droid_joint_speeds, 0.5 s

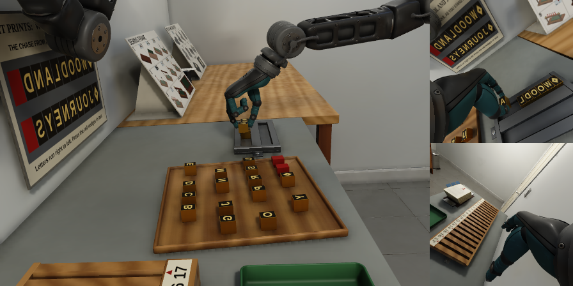R joints 17 20 6 118 21 -98 4, 531 -330 1217, 0 0 -100, 100 0 0, 96, tips 15 -12 123, 21 106 124, 4 106 125, -13 107 122. L joints -13 34 -75 122 4 -50 -15, 37 -42 940, 0 0 -100, -1 100 0, 9, tips 17 -29 124, 19 -62 126, 7 -45 63, -11 -43 56. Torso joints 676. Camera 894 -45 1213, -93 -8 -35, -5 100 -8

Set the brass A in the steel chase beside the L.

[0.00, 0.00, 0.00, 0.00, 0.00, 0.00, 0.00, 0.00, 0.000, 0.000, 0.000, 0.000, 0.000, 0.000, 0.000, 0.000, 0.000, 0.000, 0.000, 0.000, -0.04, 0.01, -0.01, -0.06, -0.05, 0.08, 0.01, 1.00, 0.002, 0.001, 0.001, 0.000, 0.002, -0.001, 0.000, 0.000, 0.000, 0.000, 0.000, 0.000, 0.000]
